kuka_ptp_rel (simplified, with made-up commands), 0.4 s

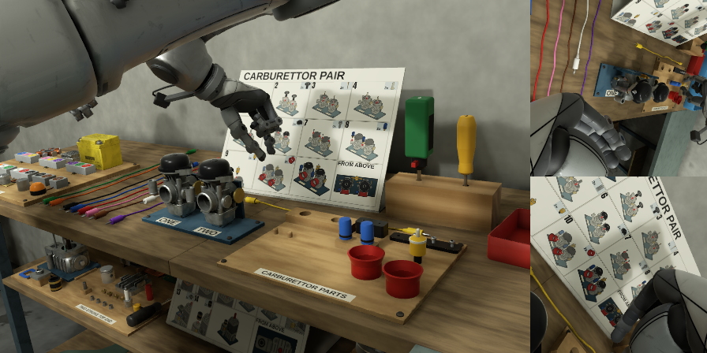R joints 99 37 -86 93 -124 89 -111, 666 -69 976, 9 -42 -90, 100 4 8, 5, tips 16 35 134, 17 66 135, 7 47 80, -11 43 71. L joints 52 65 -42 52 -38 112 -129, 576 361 1089, -58 -80 18, -27 39 88, 22, tips 15 -31 134, 25 -69 136, 6 -70 135, -11 -70 131. Torso joints 661. Base. Camera -33 -636 1204, 74 60 -30, 61 -79 -8

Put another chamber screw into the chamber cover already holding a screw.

R: PTP_REL {A1 -4.53, A2 10.10, A3 -2.02, A4 3.70, A5 -3.72, A6 -6.80, A7 -3.21}
R: GRIP(5.2)
L: PTP_REL {A1 -0.02, A2 -0.02, A3 -0.02, A4 -0.10, A5 -0.01, A6 0.05, A7 -0.09}
L: GRIP(22.0)
